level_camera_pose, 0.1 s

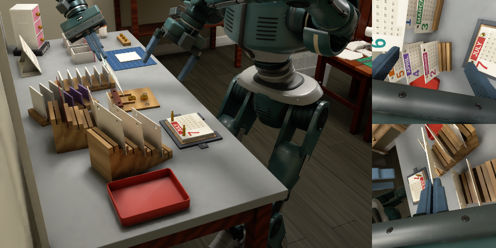R -225 415 1071, 50 73 -47, -87 41 -28, 1. L -58 448 1069, -52 84 -16, 79 55 27, 110. Base. Camera 1464, 0 51 86, 100 0 0
R444604518550573453413541472001 L486612517448584484579555527110 B500500500

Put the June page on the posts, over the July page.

R453605518561567457421556475000 L478608515437575481572566523110
